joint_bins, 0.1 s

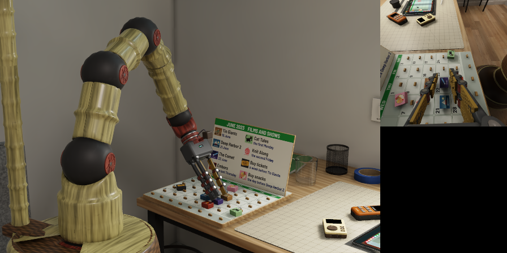R joints -13 27 35 79 -40 64 -39, 596 -33 61, -12 -62 -77, -98 19 0, 33. Torso joints 118. Base. Camera -1053 -1012 785, 81 53 -26, 55 -84 -1

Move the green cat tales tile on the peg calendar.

130 125 128 131 128 127 128 63 128 128 128 128
